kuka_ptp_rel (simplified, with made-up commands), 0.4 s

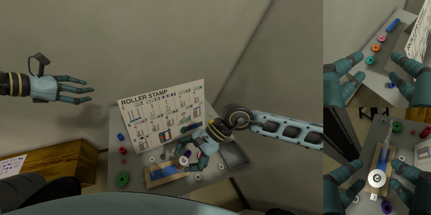R joints 79 62 -90 137 -64 64 -151, 236 -60 174, -41 53 -74, 79 61 0, 42, tips 19 -29 131, 19 29 131, -19 29 131, -19 -28 131. L joints 116 118 -92 136 -70 65 -105, 390 328 322, 63 -44 -64, -57 -82 0, 40, tips 19 28 131, 19 -28 131, -19 -28 131, -19 28 131. Torso joints 657. Base. Head 7 51. Camera 127 11 591, 62 8 -78, 12 -99 0

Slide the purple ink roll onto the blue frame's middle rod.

R: PTP_REL {A1 6.17, A2 -2.44, A3 6.33, A4 -5.28, A5 4.83, A6 0.31, A7 12.08}
L: PTP_REL {A1 -0.01, A2 -0.01, A3 -0.04, A4 -0.09, A5 0.02, A6 -0.01, A7 -0.09}
L: GRIP(40.5)
